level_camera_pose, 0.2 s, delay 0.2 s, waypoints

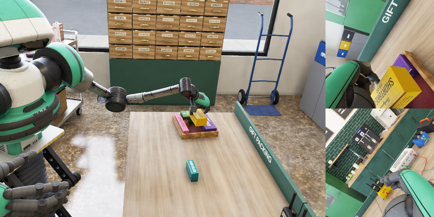R -205 360 408, 67 10 74, 73 10 -68, 96, tips 15 -12 123, 21 106 124, 4 106 125, -13 107 122, -28 104 102. L 208 658 1209, -10 88 46, -98 1 -22, 33, tips 15 -14 124, 15 -78 125, 6 -45 63, -10 -42 56, -22 -42 51. Base. Camera 769, 2 47 88, 100 -5 0
R449590352567510574573510432096t500500500i500500500m500500500r500500500l500500500 L552665552490588546402501478033t500500500i500500500m500500500r500500500l500500500 B500500500

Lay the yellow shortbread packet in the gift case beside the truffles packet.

L552666552490588546402501478018t501483497i502517497l501501501
